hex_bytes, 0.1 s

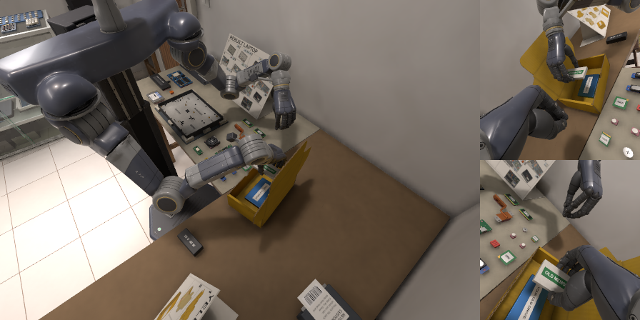R 86 661 497, 0 100 0, 62 0 78, 43, tips 15 17 125, 21 75 125, 4 75 125, -13 75 122, -27 71 109. L 141 620 665, 2 99 -14, -11 14 98, 0, tips 14 -40 124, 21 -49 125, 4 -50 125, -12 -51 122, -28 -53 109. Base. Camera 805, -1 78 62, 100 2 0

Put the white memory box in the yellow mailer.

7DE7FB8CA800800800B3E800800800800800800800800800800800800800800800800800800800800800FFF800800800800800800800800800800800800800800800800800800
